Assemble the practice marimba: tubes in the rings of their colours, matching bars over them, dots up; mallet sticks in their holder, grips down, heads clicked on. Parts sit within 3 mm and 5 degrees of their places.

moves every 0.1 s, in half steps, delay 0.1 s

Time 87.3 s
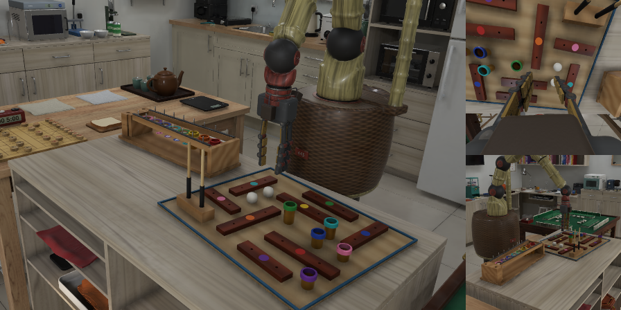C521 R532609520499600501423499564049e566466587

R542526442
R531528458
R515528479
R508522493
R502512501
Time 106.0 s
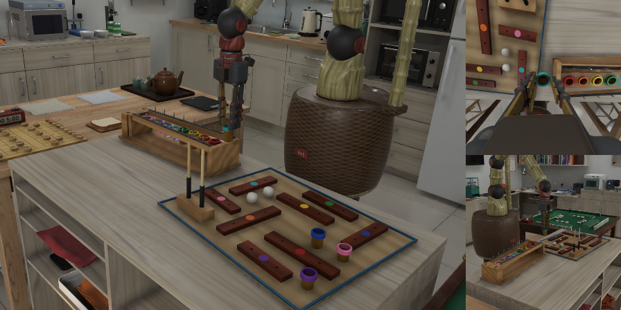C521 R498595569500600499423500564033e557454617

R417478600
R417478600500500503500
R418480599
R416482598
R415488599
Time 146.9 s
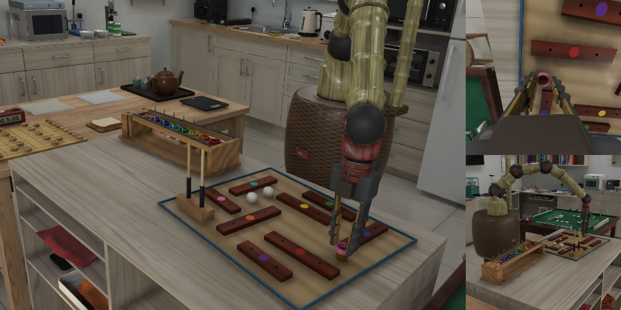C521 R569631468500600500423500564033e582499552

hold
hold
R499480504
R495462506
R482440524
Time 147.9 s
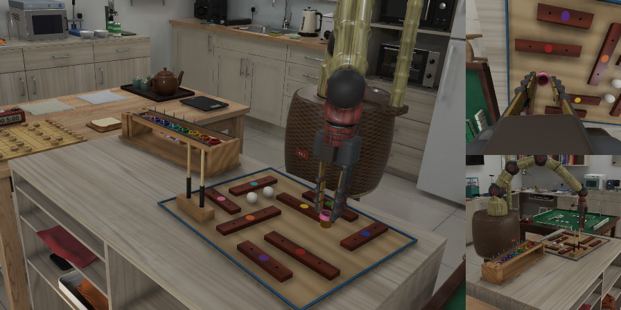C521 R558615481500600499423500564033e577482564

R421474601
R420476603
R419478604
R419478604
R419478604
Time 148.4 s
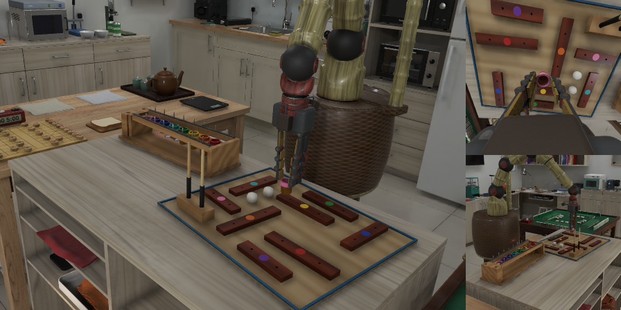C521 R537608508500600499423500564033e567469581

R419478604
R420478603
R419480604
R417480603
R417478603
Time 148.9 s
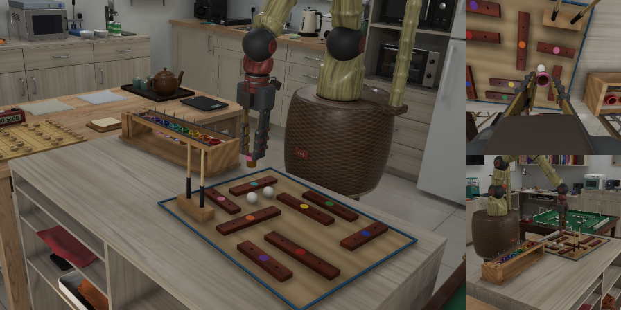C521 R515603534500600499423500564033e560462597

R419478604
R419480604
R419480604
R419480604
R417478603
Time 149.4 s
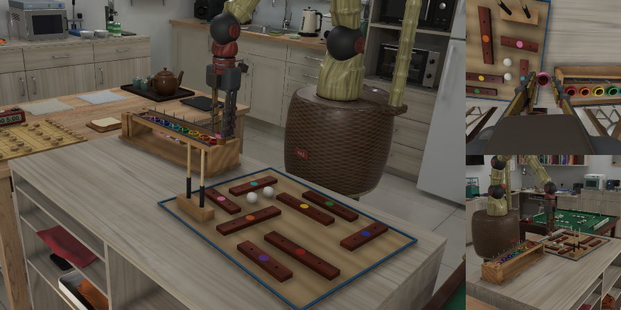C521 R493598561500600499423500564033e552458611

R417478603
R417478603
R419480604
R417480603
R417480603
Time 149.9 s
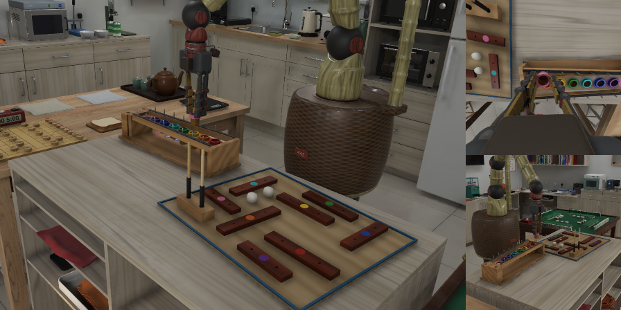C521 R471593588499600499423500564033e545458623

R419478601
R420478603
R419480601
R419482601
R420490603
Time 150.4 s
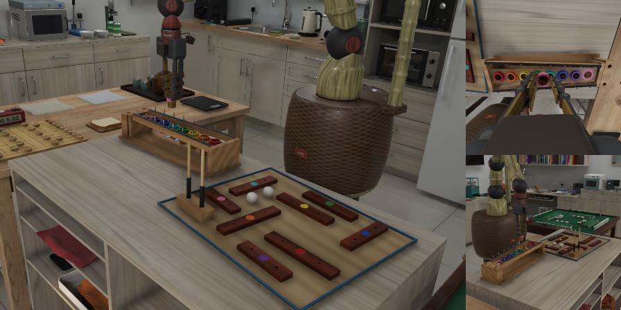C521 R449588615499600500423500564033e534461634

R420498603500500503500
R424516598
R430534590
R446554567
R464566546
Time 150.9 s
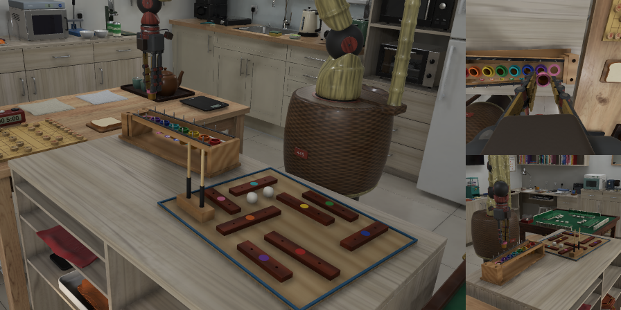C521 R428591641499600499423500564033e520471645

R484564523
R496552509
R502534501
R503520500
R501506498
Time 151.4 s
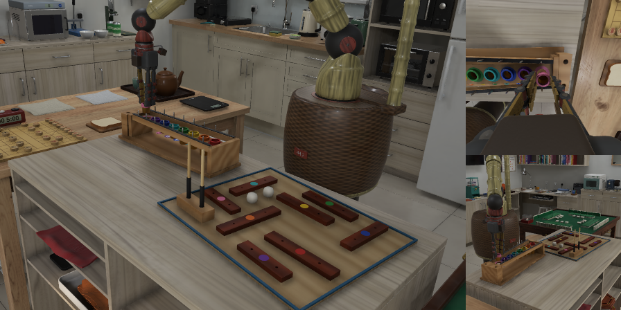C521 R422606648499600500423499564033e512480648

hold
hold
hold
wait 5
R507496498
hold
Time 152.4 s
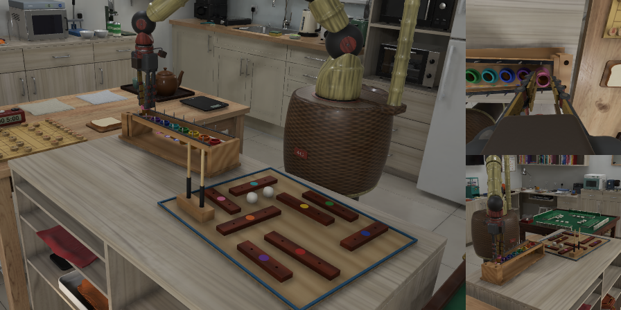C521 R422607647498600500423499564033e512481648

hold
R503496500
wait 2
R504502498
R506510499
R506518499
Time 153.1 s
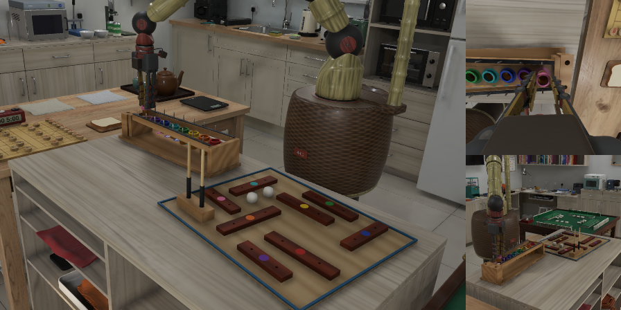C521 R423608647498600500423499564033e512481648

R504518501
R503520500
R503522500
R504520498
R503514500
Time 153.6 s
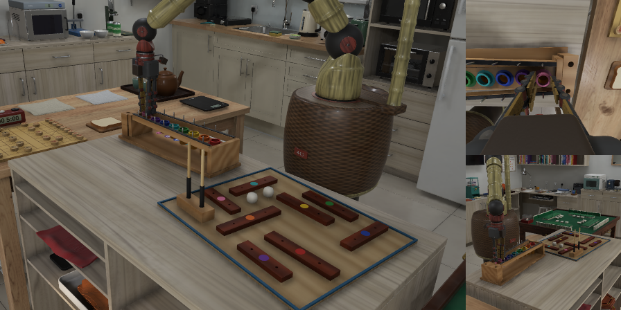C521 R423614647499600500423499564033e510484648

R503506500
hold
hold
R503498500500500500510
R503498500500500500506
hold
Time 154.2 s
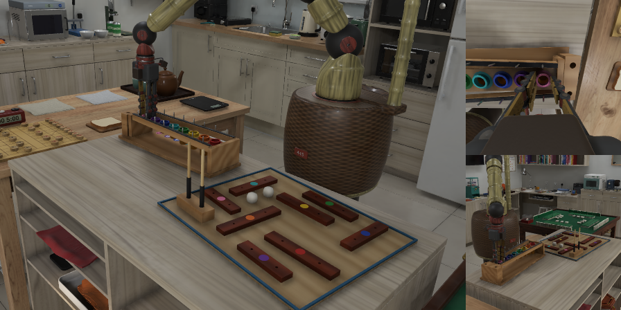C521 R423616647499600500423499564033e509485648

hold
hold
hold
R504490501
R504478501
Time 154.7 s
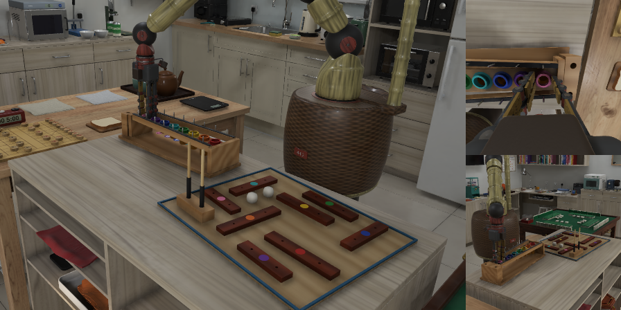C521 R423616647499600500423499564039e509485648

R505460496500498500500
R511438485500496500500
R522430467500490500509
R538436441500482500500
R551454421501474498500
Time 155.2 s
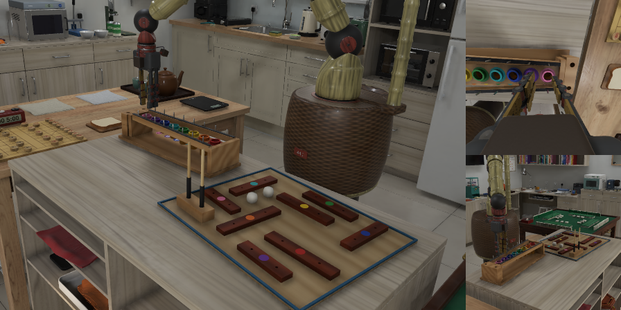C521 R426604642498600500420499560039e514478646

R556470410501470498500
R557486405498470499500
R556494407498470499500
R557500408498470499500
R559504409498470499500
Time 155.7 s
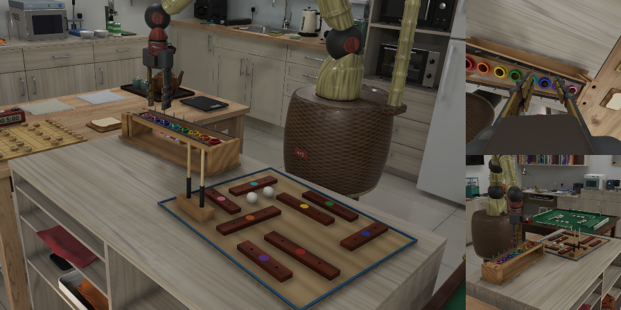C521 R440599618499600500407499536048e524469635

R558506406500470500500
R558506406500470500500
R558506406498470499500
R557506408498470499500
R557506408498470499500
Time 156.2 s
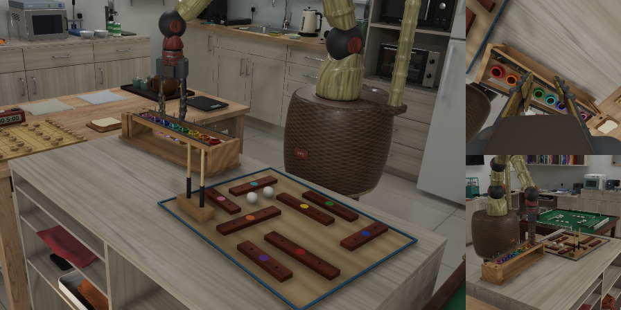C521 R456602593499600500400499509048e532466624

R557506408498470499500
R557506408498470499500
R557506408498470499500
R557508408498470499500
R557508408498470499500
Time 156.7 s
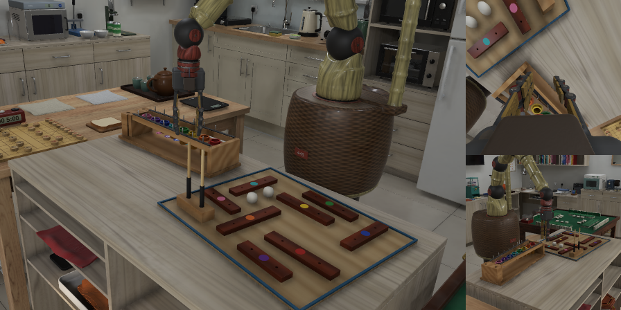C521 R471604568499600500402499481048e538466612

R557510408498470499500
R556512410498470499500
R555520411498470499500
R554526413498470499500
R550536418498472499500
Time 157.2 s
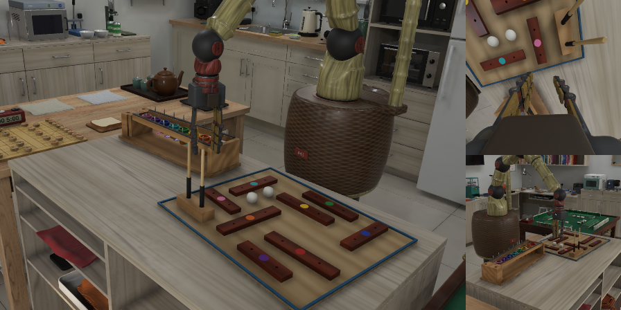C521 R486609543499600500411500454048e543470599

R546546427498476499500
R537554443498482499500
R523556465498488499500
R510552483497492500500
R504538495
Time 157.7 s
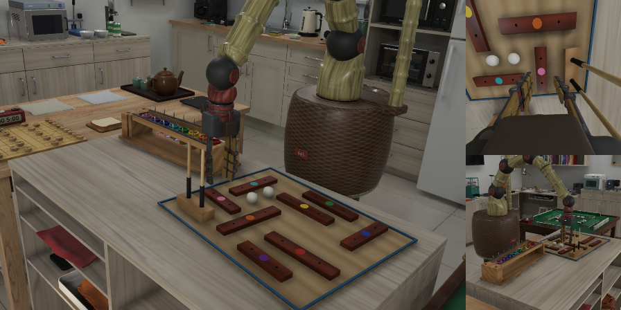C521 R496623527500600501421501439048e544479585

R502522501
R500508503
hold
hold
R500496503
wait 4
R499498504
R498498506
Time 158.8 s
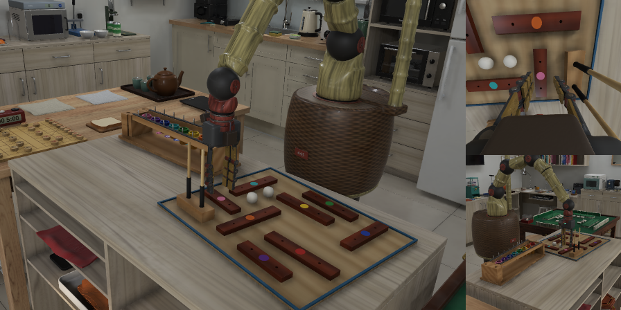C521 R496628526500600500421500439048e543483583

hold
R500496503
hold
hold
R502504504
R508514506
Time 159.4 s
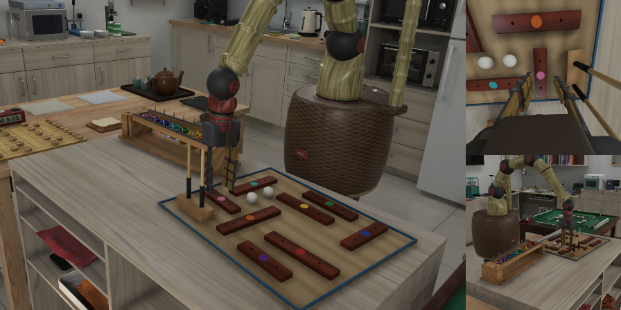C521 R496628527500600500421500439048e542483583

R508526506
R506532505
R502528504
R500518503
R500508503500502500500
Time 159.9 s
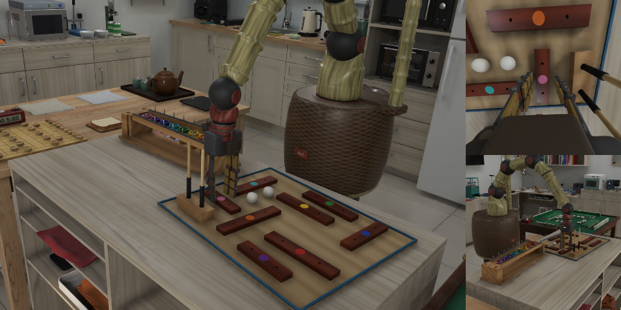C521 R497635527500600500421500439048e541487581

hold
hold
R499496502500498500460
R500496503500498500460
R500496503500500500460
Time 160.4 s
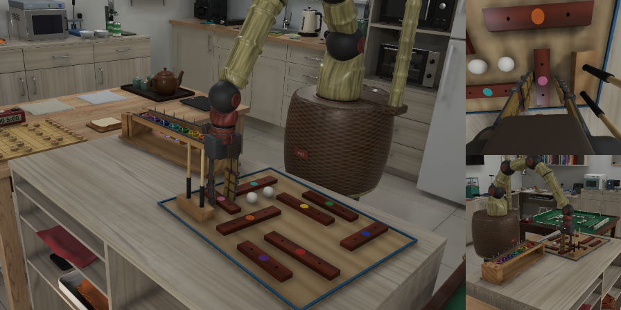C521 R497637527500600500421500439048e541488581

hold
R500496503498500499460
R500496503498500499460
hold
hold
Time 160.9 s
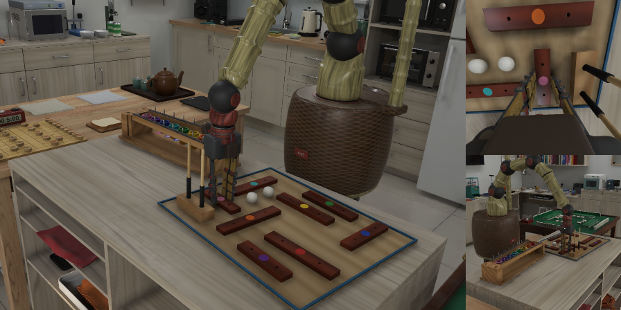C521 R497636527500600500421500439034e541488581

hold
hold
hold
R500484503
R500468503
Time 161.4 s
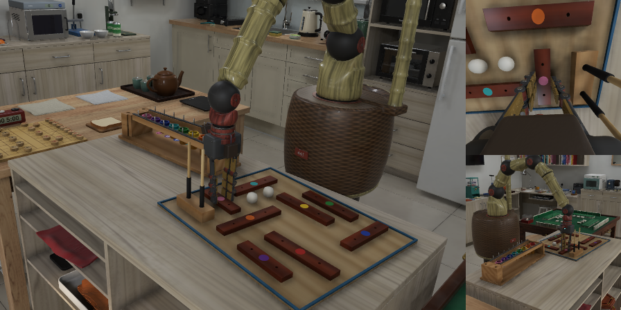C521 R497636527500600500421500439033e541488581

R497442508500502500500
R494424515500504500500
R483410527500508500500
R475408544501514498500
R464416560500518500500
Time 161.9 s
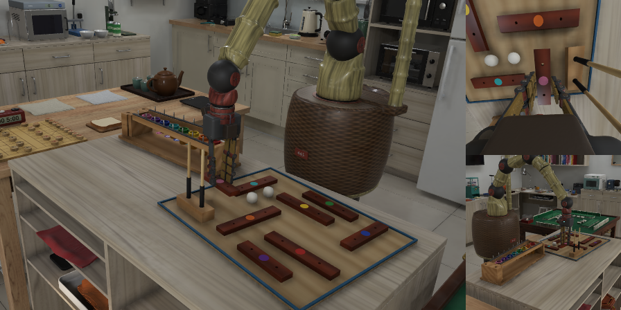C521 R496621530500600500419500441033e544478587

R455428571500522500500
R450444582503526500500
R448456588503528500500
R447468590502528501500
R446474592502530501500
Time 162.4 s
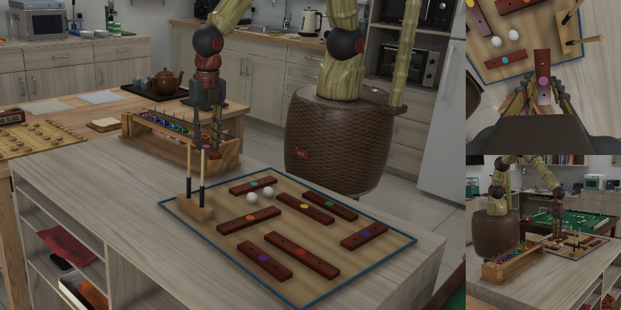C521 R484605549500600500408500460033e544467602

R446480594500530500500
R444482593500530500500
R445484596502530501500
R444484593502528501500
R444484593502528501500
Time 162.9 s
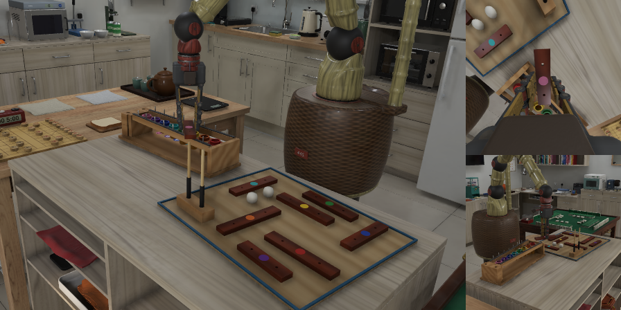C521 R469600573500600499401500486033e539464615

R444484593502530501500
R447484593502530501500
R447484593502530501500
R447484593502530501500
R446484592502530501500
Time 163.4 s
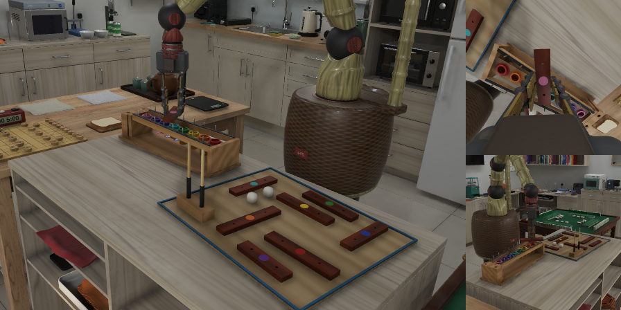C521 R453596598500600499401500514033e533464626

R447484590502530501500
R447484590502528501500
R448486591502528501500
R448490591502530501500
R448494591502530501500
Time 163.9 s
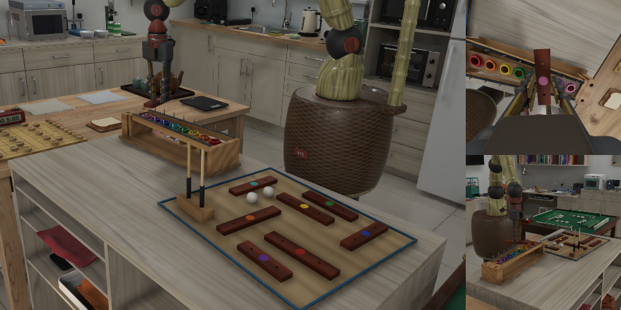C521 R438593622500600499408501540033e525467637

R447502590502530501500
R454516580500526503500
R462528566500522503500
R478536543502514501500
R489536522502508501500
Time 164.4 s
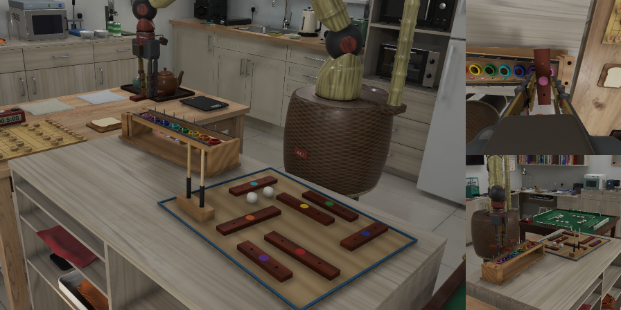C521 R424596645500600499421501562033e516475647

R498530506
R504520501
R506506499
R503498500
hold
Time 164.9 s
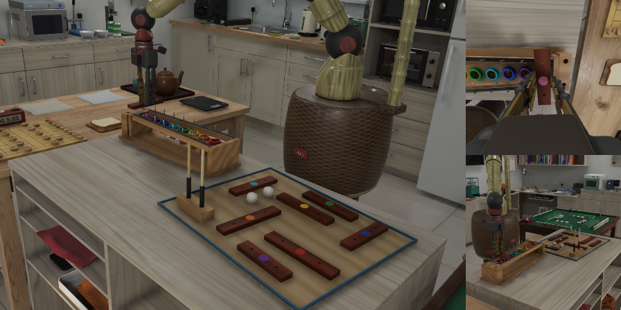C521 R422604648500600500423500564033e512480648

hold
hold
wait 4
R504496498
R505496496
hold
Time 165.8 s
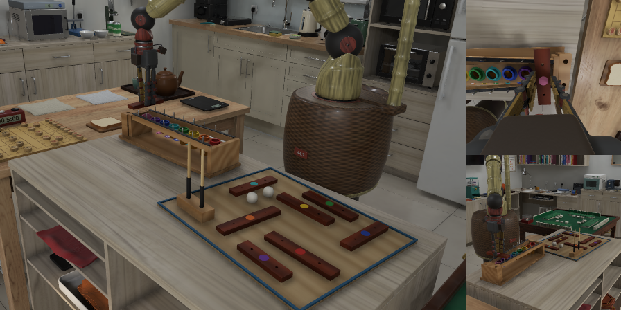C521 R422604647500600499423500564033e512480648

hold
hold
R506500499499502502500
R507504498499504502500
R507510498
R506514499500502500500
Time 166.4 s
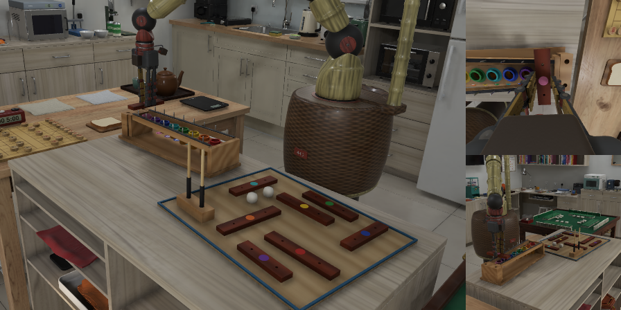C521 R423605647499600499424500565033e513480648

R503520500
R502522501
R503518500
R504512501
hold
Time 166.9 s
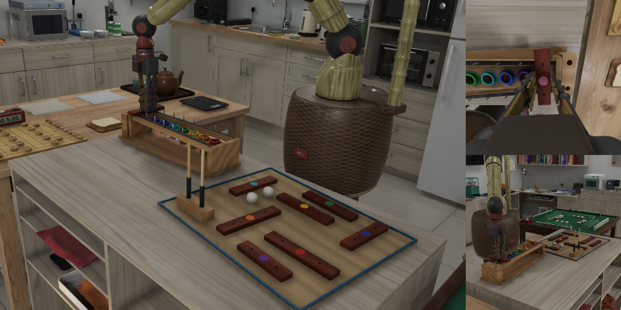C521 R423611647499600499425500566033e511483648

hold
hold
R503498500
R503498500500500500510
R503498500500500500505
hold
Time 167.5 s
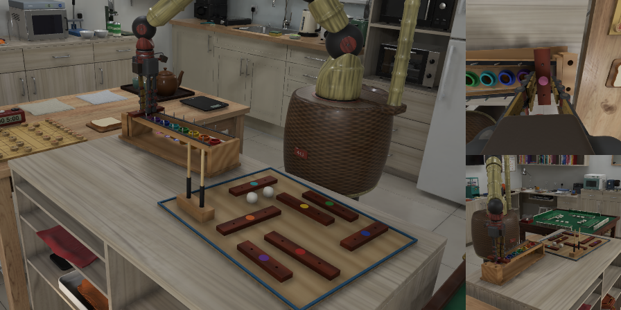C521 R423611647500600499425500566033e510483648

hold
R503494500
R503482500
R504466498
R508446489499498502500
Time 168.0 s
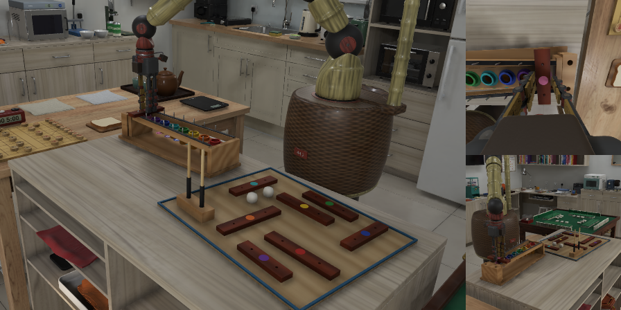C521 R423610647499600499425500566038e511483648

R518434476500494500510
R531434451500488500500
R547446425500484500500
R560466410500480500500
R567482405500478500500
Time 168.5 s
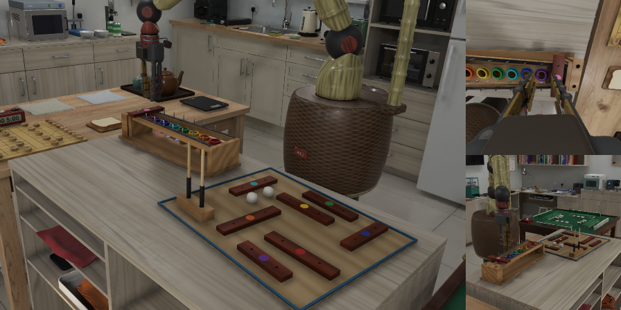C521 R431596634499600499419500559039e519472643

R570496407501478498500
R570502410498478499500
R575510411498478499500
R576510412498478499500
R578512411498478499500
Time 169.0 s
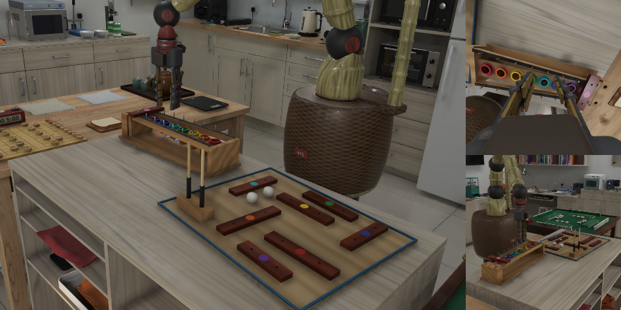C521 R450597610499600499409499541048e531465633

R576510412498478499500
R575510411500478500500
R575512411500478500500
R573512410498478499500
R570512410498478499500
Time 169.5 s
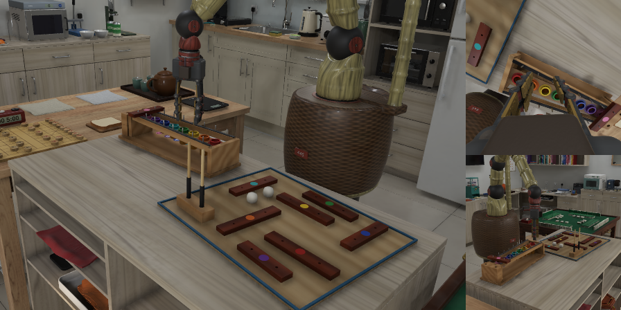C521 R470601586499600500402499521048e540462622

R567512408498478499500
R565512404498478499500
R559512402498478499500
R556512400498478499500
R550512398498478499500
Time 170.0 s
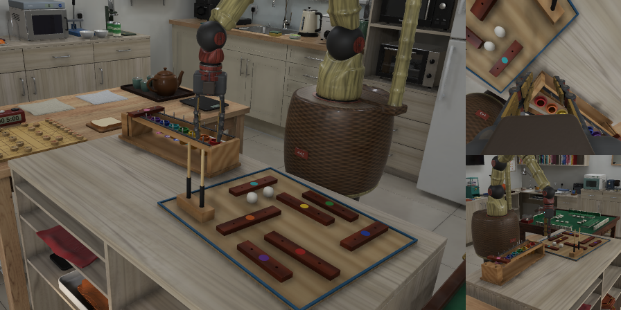C521 R487605561499600500400499501048e546463610

R547512398498478499500
R542512395498478499500
R539512395498478499500
R535512394498478499500
R533512393497478500500
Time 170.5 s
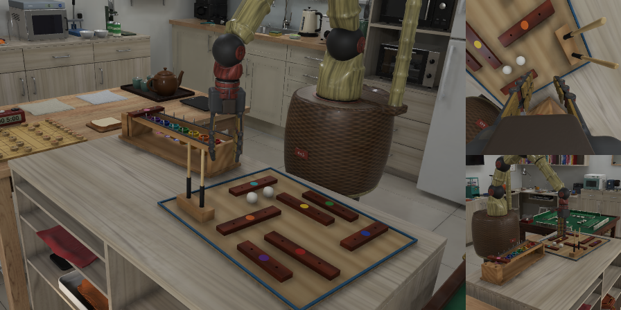C521 R499609532500600501402500481048e550469594

R532512392497478500500
R532512392498478499500
R529512392498478499500
R529512392498478499500
R532512392497478500500
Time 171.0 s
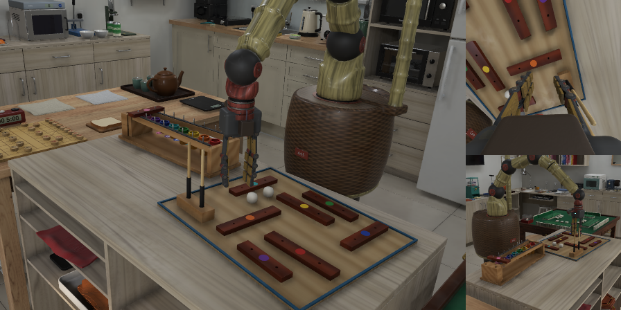C521 R508613503500600501408500461048e552480577

R533512393497480500500
R537516396497480500500
R537518398497478500500
R538524407498478499500
R537526416498482499500
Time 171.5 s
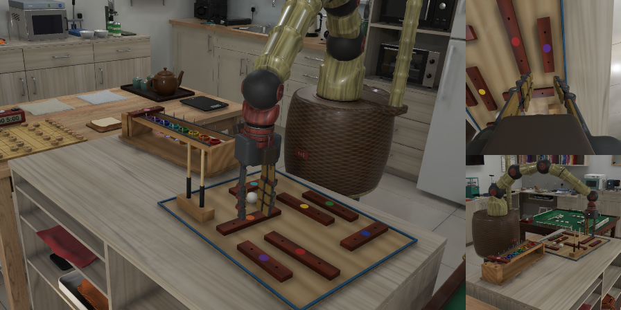C521 R518618474500600501418500443048e556496560

R531530434497486500500
R523530455497490500500
R512526477497494500500
R505522494
R500510503
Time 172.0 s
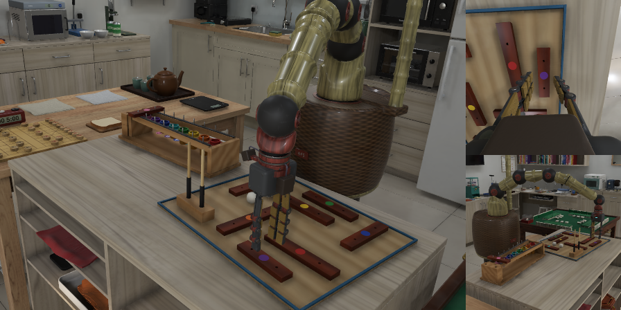C521 R525627460500600501424500435048e559513550

hold
hold
hold
hold
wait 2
R499496504
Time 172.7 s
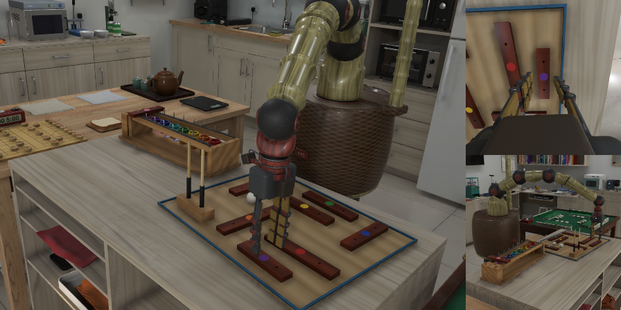C521 R525628460500600500424500435048e559514550

R498496506
R498496506
hold
hold
R499506504
R496516505
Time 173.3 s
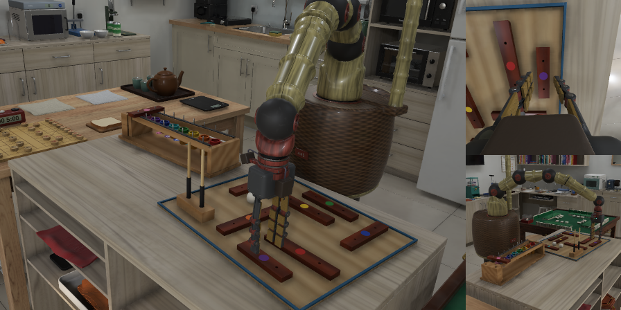C521 R524628460500600500424500435048e558513550

R495526504
R496528502498500499500
R500524503
R500514503
R502504504
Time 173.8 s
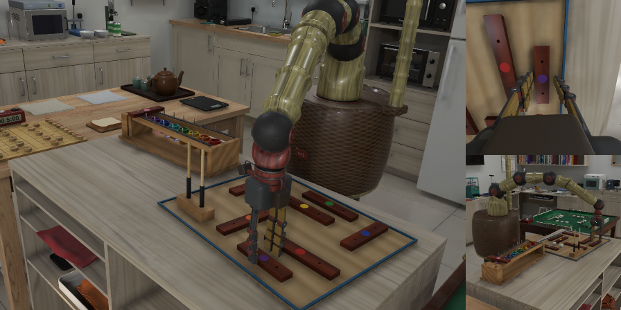C521 R523635460500600500424500436048e557518549

hold
hold
R500496503500500500460
R500498503500500500460
R500496503500500500460
